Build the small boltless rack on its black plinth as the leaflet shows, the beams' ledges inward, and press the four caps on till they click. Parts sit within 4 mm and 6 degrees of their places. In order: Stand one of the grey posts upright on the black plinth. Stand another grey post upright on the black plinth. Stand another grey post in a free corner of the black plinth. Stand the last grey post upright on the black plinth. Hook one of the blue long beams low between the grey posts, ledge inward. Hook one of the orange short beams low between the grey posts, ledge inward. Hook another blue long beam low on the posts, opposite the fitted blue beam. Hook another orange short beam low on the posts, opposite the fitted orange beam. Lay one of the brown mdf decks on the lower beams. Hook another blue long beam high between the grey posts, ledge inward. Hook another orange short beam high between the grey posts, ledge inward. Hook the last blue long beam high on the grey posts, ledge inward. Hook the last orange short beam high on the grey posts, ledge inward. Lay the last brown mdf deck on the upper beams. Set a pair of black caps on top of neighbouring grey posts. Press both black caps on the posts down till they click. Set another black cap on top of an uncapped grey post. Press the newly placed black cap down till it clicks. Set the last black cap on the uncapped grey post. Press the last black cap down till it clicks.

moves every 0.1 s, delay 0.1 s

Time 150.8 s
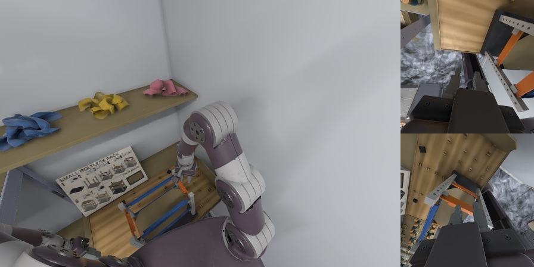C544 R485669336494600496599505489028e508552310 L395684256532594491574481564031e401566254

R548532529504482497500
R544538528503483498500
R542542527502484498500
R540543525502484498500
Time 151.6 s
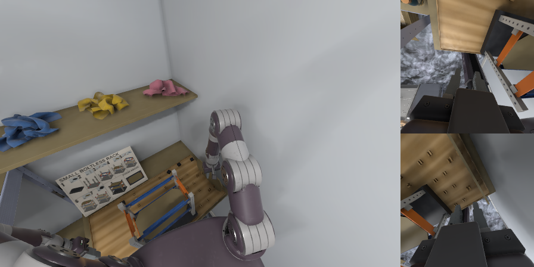C545 R515698356499600500595501532028e520575336 L395684256532594491575481564031e401566254

hold
hold
hold
R501500499 L501499499
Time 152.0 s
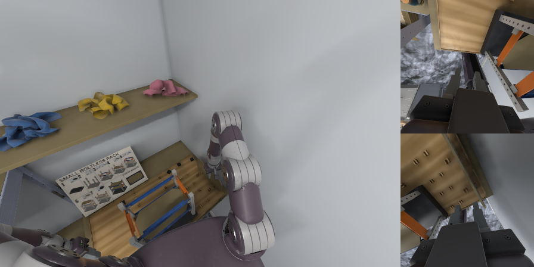C544 R516699357500600501595500533028e521576338 L395684256532594491575481564031e401566254

hold
R501500499
R500500499
R500500499
hold
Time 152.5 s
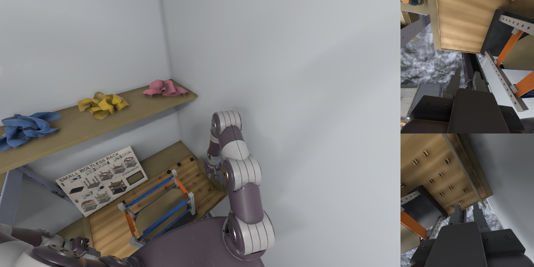C544 R516700357500600501595500533028e521576338 L395684256532594491575481564031e401566254

hold
B497499503
B489495511
B477488523
B465482534
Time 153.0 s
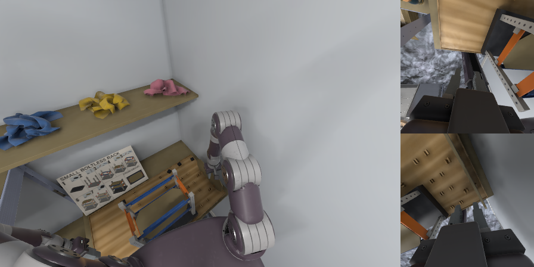C545 R517700356500600500595500533028e523576334 L395685255533594490574481564031e404565249

B455477544
B448473550
B445471554
B445471555
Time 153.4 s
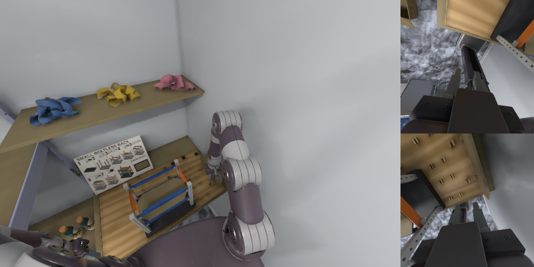C544 R516699357500600501595500533028e522576336 L395684255532594491574481564031e404565249

B447473553
B453475547
B461480539
B471485529
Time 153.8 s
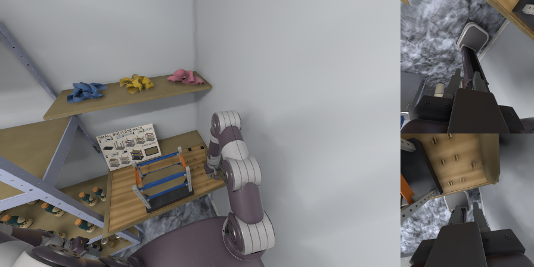C544 R515699358500600501594500533028e520576338 L394684257532594491575481564031e402566253

B483492517
hold
hold
hold
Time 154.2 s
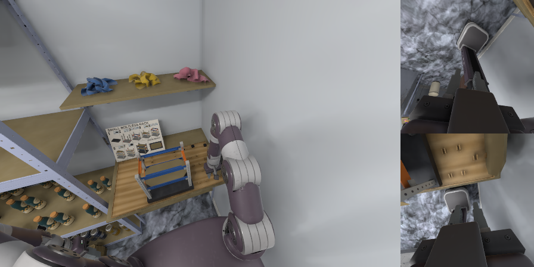C544 R515699358499600501595500533028e519576340 L394684257532594491575481564031e400566256

hold
hold
hold
R507499509
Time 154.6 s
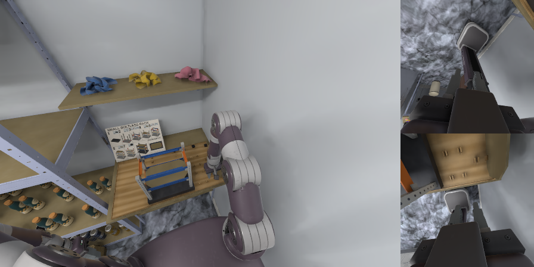C545 R516700357500600501595500533028e521576337 L395684256532594491575481564031e402565253

R512500524
R517499538
R521499546
R525499549
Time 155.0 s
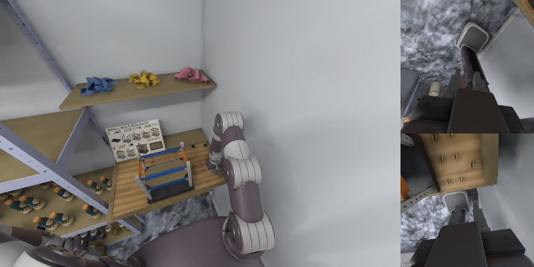C544 R521699369499600500595500533028e527580341 L395684256532594491575481564031e401566254

R526499546
R522498535
R516498524
R508499512
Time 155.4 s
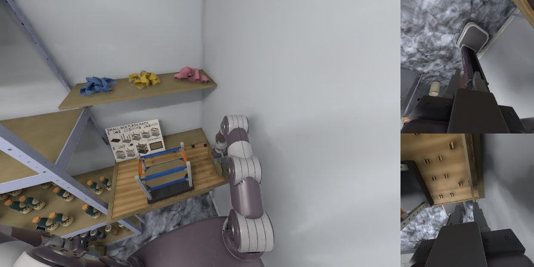C545 R529699385499600500595501533028e532586345 L395684256532594491575481564031e401565253

hold
R500499500
hold
hold
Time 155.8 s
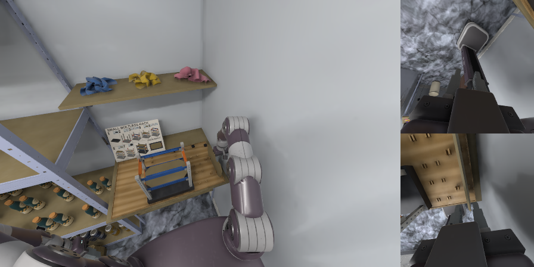C545 R531699389500600501594500533028e533588346 L395684256532594491575481564031e401565254

hold
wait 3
R499499499
hold
hold
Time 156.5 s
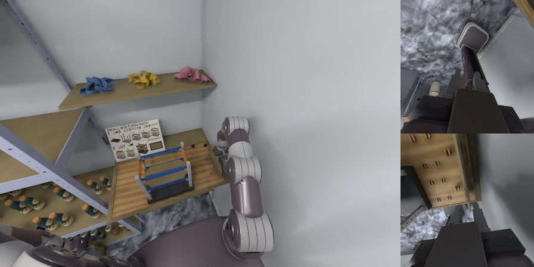C545 R531699389500600501595500533028e533588346 L395684256532594491575481564031e401566254

hold
R501507498500500500496
R502515498
R502519498
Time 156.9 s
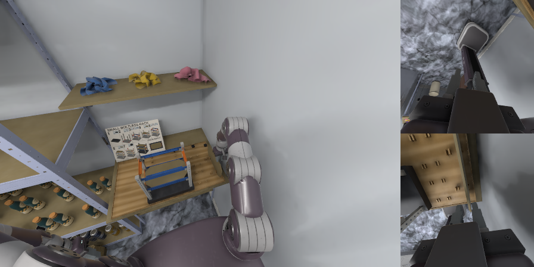C544 R531701389500600501594500533024e533588346 L395684256532594491575481564031e401565254

R501517499
R501516499
R501514499
R501508499
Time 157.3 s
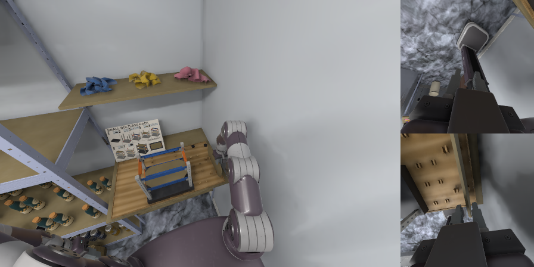C545 R531710389500600500594500533024e533596348 L395684256532594491575481564031e401565254

R500502499
hold
R500499499500500499476
hold
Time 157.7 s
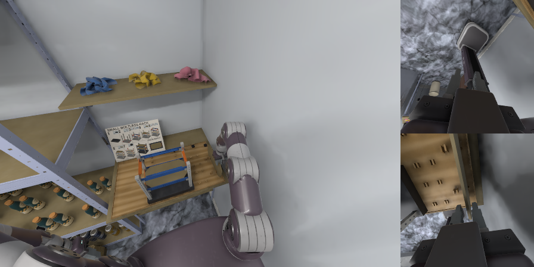C544 R531710389500600501595500533023e533597348 L395684256532594491575481564031e401565254

hold
hold
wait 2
R501486499
R501472499
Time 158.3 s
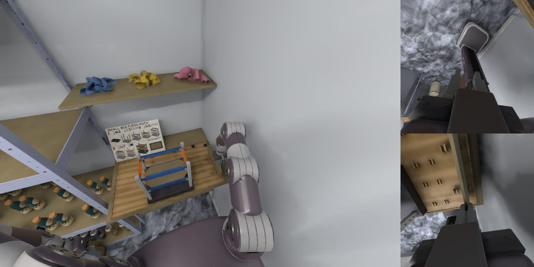C545 R531709388501600500594499533005e532595348 L395684256532594491575481564031e401565253

R500461499
R500456499
R500454499501500500500
R501456499503500501500
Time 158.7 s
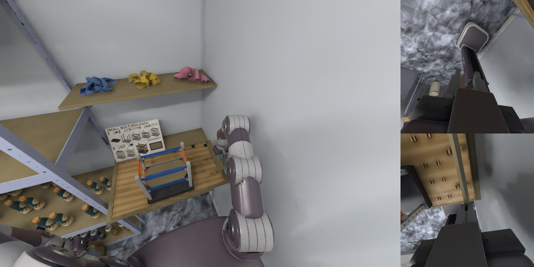C545 R531691388501600501594499533005e533582343 L395684256532594491575481564031e401565254

R502461498510500501500
R502467498516500501500
R502472497520500500500
R503475497521500500500
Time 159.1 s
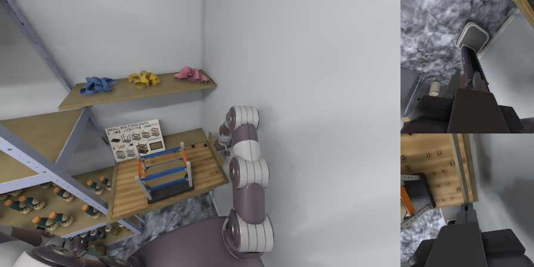C545 R532677388500597522595493532005e533566333 L395684256532594490575481564031e401566254

R503477497521499500500
R503477497521499500500
R502476497521498499500
R499475495521496498500
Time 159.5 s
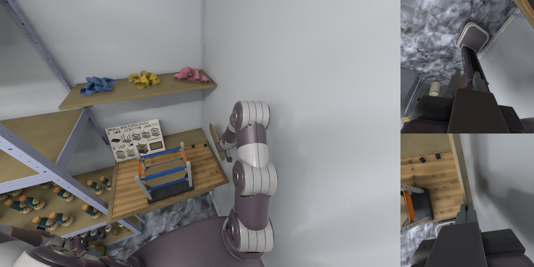C544 R533667387499585552594483530005e534558324 L395684256532594491575481564031e401566254

R492476492518490494500
R483477489516484490500
R475480487516481489500
R470482486516480489500e489499487 Le499500500
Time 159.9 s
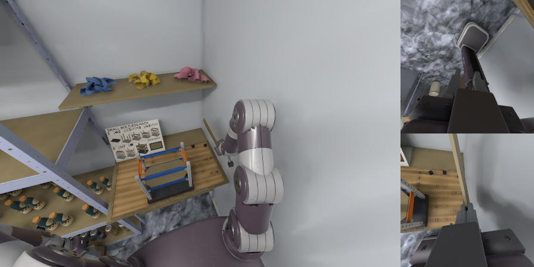C544 R526658383495569572583463541005e531554317 L395684256532594490575481564031e401566254

R467484486515480489500
R465485486515481489500
R463485485516481488500
R461486484517482487500
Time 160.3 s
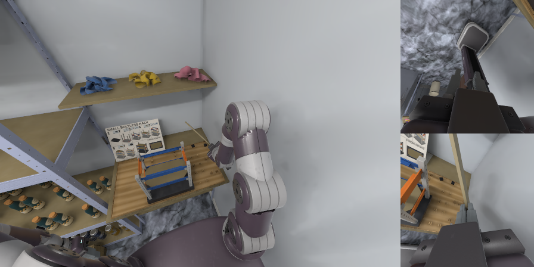C544 R511651377483553583561439551005e525553313 L395683256532594491575481564031e401564254

R459486484518484487500
R458487483519485486500
R458489483520487485500
R458491482520489484500
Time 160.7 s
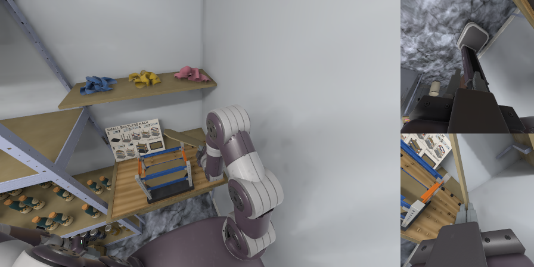C544 R493646369474534590535416541005e511558312 L395683256532594491575481564031e401564254

R458496482520491484500
R457502481520492485500
R457512481518494486500
R460519482516496488500
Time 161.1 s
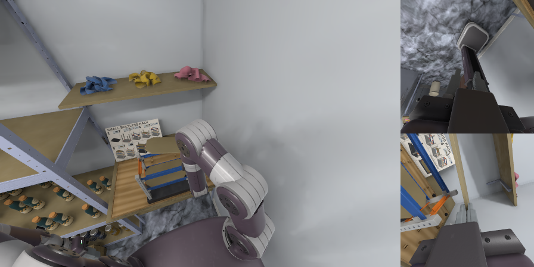C544 R477646363470516594512403521005e496567310 L395683256532594491575481564031e401564254

R469520486512496491500
R479516489509497494500
R491509494505498497500
hold
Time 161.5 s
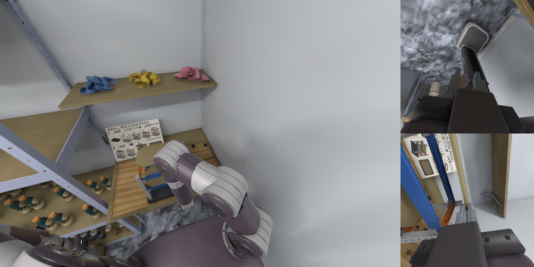C544 R465654357468504595499400504005e480583305 L395684256532594491575481564031e402564254

hold
hold
hold
R500498499
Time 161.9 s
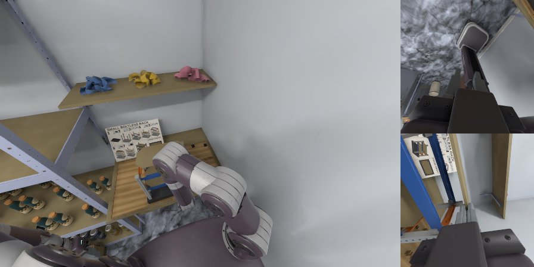C544 R465654357467504594498400504005e479584305 L395683256532594491575481564031e401564254

R501498499501500501500
hold
hold
hold
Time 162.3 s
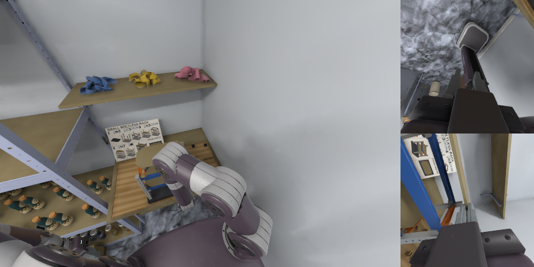C544 R465654357467504594498400503005e479584305 L395683256532594491575481564031e402564254

hold
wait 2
R502498500
hold
hold
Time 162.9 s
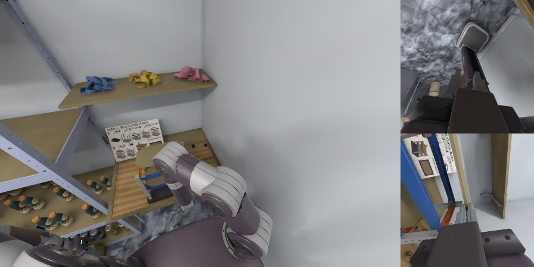C544 R465654357467504594498400504005e479584305 L395683256532594491575481564031e402564254

hold
R502509496501499501500
R503519493502498501500
R504524490
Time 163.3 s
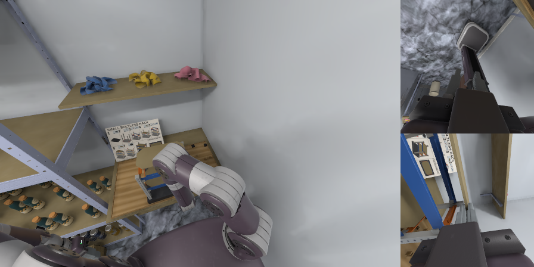C544 R465658356466502594499400502005e477589306 L395683256532594491575481564031e401564254

R504523490501501500500
R503519492
R502514494501501500500
R502512497
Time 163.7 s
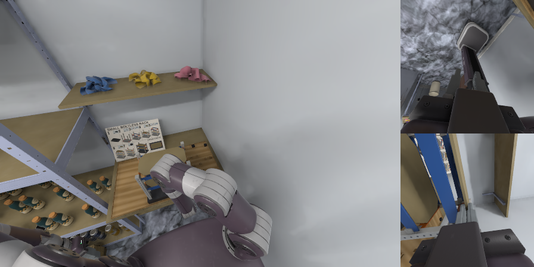C544 R466666353467502594499400501005e474598304 L395683256532594491575481564031e402564254

R502511499
hold
R502501499
hold
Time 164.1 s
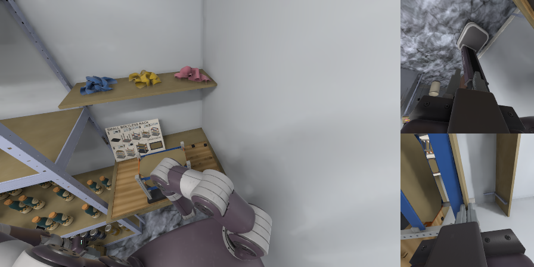C544 R466670353467502595498400501005e473603304 L395683256532594491575481564031e402564254

hold
hold
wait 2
R501499500500500500510
hold
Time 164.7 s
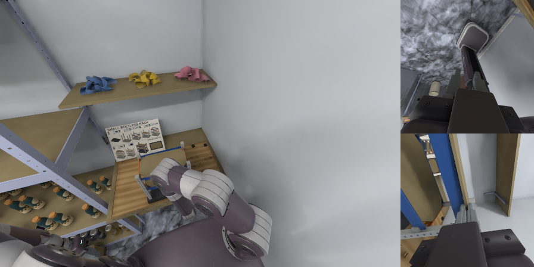C544 R466670353468502595498400501010e473603304 L395683256532594491575481564031e401564254

hold
hold
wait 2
R502499496500500500509
R503500489
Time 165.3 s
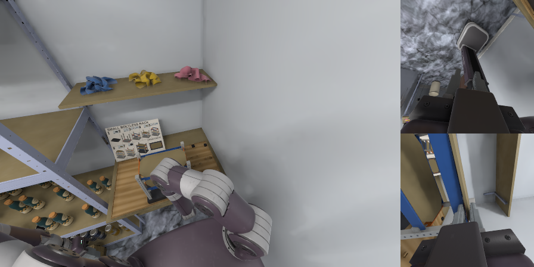C544 R466670353468502595498400501015e473603304 L395683256532594491575481564031e401564254

R497504485500500500522
R486511486
R479515489
R478513493500499500500
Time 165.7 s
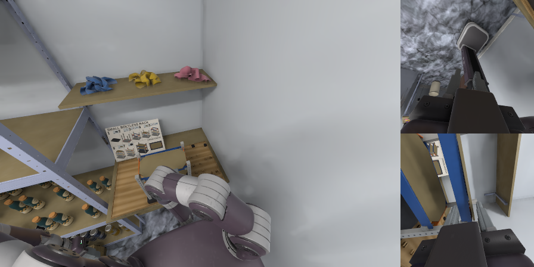C544 R462673348468502595498400501042e469605298 L395683256532594491575481564031e401564254

R484508497
R491503502
R497500505500500500503
R499499505
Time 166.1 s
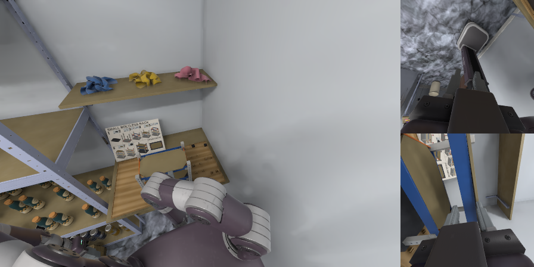C544 R456676348467502594498400501045e467608295 L395683256532594491575481564031e402564254

R499499505
R499499505e507499504 Le498500500
R499499506
R499499505
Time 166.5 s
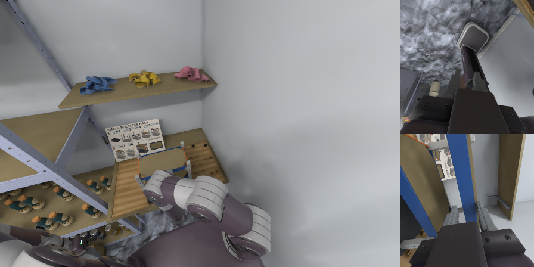C544 R455676350467502594498400501045e469608297 L395683256532594491575481564031e401564254

R499499504
R499499501
R499500499
R498499498
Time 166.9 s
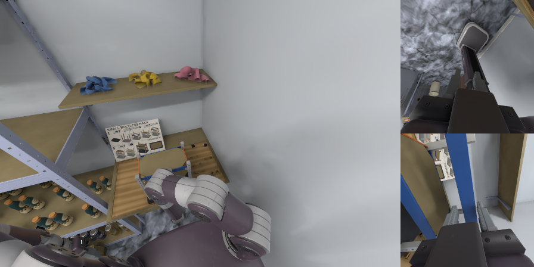C544 R454676351467502594498400501045e469608297 L395683256532594491575481564031e401564254

hold
hold
hold
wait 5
R505499488499500501500
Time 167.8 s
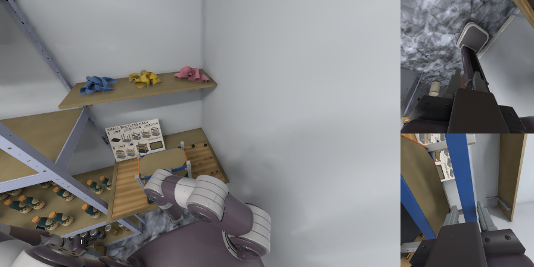C544 R453676351467502594498400501045e469608297 L395683256532594491575481564031e401564254

R509497478497500503500
R508490485490500510500
R506484498483500517500
R504477505478498521500
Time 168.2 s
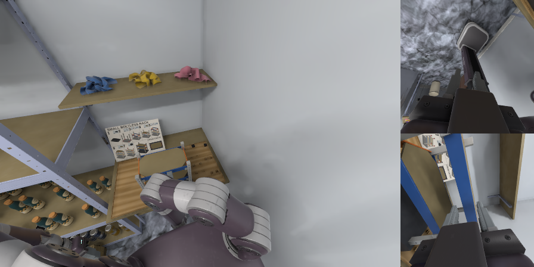C544 R455674345466508594507401512045e470599293 L395683256532594491575481564031e401564255

R505474506475495522500
R506473505475495521500
R507475503476496520497
R507477501477498518500
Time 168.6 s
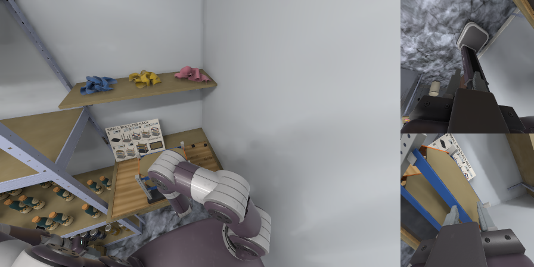C544 R457663347455529584534418546045e484576299 L395683256532594491574481564031e401564254

R507479500478501516500
R507481501477504514500
R508481501475506514500e536461495
R510479500471509515500e539460491 Le502501500
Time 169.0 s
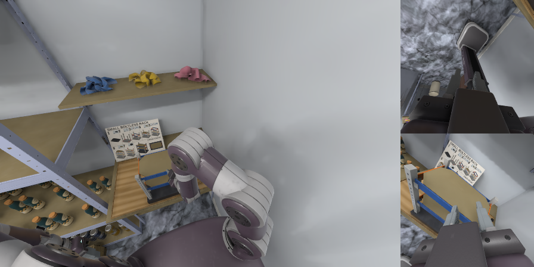C544 R459655348448545573552448568042e500559299 L395684256532594491574481564031e401564255

R512477500469512515500
R513478500469515513500
R512480500472516512500
R510485500478516509500
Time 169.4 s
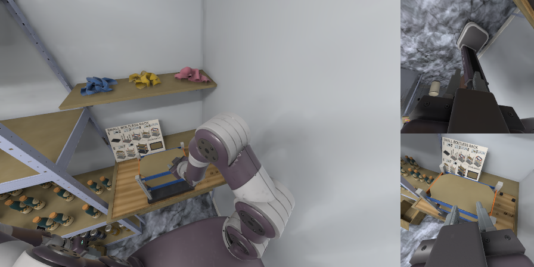C544 R464647348449564558571493570042e515547293 L395685256532594491575481564031e401566254

R508491500483515506500
R505495500487513504500
R504498501489511504500
R504501500491510504500
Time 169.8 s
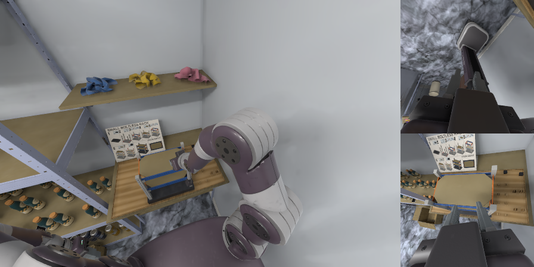C544 R467644348455573551584515553042e519544290 L395685256532594491575481564031e401566254

R505504500491510502500
R504505499490507498500
R503506498489503494500
R503507497486501490500
